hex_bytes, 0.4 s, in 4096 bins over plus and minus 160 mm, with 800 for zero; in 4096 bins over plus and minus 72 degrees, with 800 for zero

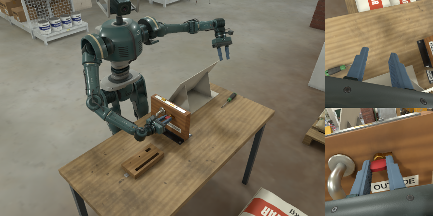R 30 985 1204, 71 4 71, 71 -2 -71, 25. L 376 737 1477, 18 82 -54, -94 -1 -33, 36. Base. Camera 1131, 0 60 80, 100 0 0

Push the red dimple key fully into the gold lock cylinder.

8048027FC8008048039CA800800800800800800AD2800800800
